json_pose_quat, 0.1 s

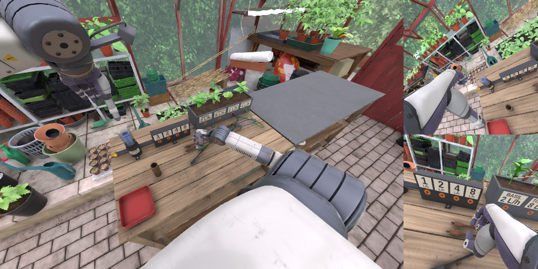R 513 -330 843, 22 37 -90, 92 -38 7, 7, tips 18 31 106, 18 63 108, 6 43 75, -10 40 66, -21 39 59. L 518 -52 1228, 0 0 -100, -100 0 0, 96, tips 15 12 123, 21 -106 124, 4 -106 125, -13 -107 122, -28 -104 102. Base. Camera 111 -50 1452, 52 -43 -74, -63 -77 0
{"right": {"position": [0.513, -0.330, 0.843], "rotation": [0.092, -0.806, -0.549, -0.199], "gripper": 0.007, "thumb": [0.018, 0.031, 0.106], "index": [0.018, 0.063, 0.108], "middle": [0.006, 0.043, 0.075], "ring": [-0.010, 0.040, 0.066], "little": [-0.021, 0.039, 0.059]}, "left": {"position": [0.518, -0.052, 1.228], "rotation": [0.000, -0.707, 0.707, 0.000], "gripper": 0.096, "thumb": [0.015, 0.012, 0.123], "index": [0.021, -0.106, 0.124], "middle": [0.004, -0.106, 0.125], "ring": [-0.013, -0.107, 0.122], "little": [-0.028, -0.104, 0.102]}, "base": [0.000, 0.000, 0.000]}

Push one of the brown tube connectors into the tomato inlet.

{"right": {"position": [0.512, -0.320, 0.839], "rotation": [0.097, -0.792, -0.569, -0.197], "thumb": [0.018, 0.032, 0.106], "index": [0.018, 0.063, 0.107], "middle": [0.007, 0.043, 0.074], "little": [-0.021, 0.039, 0.060]}}
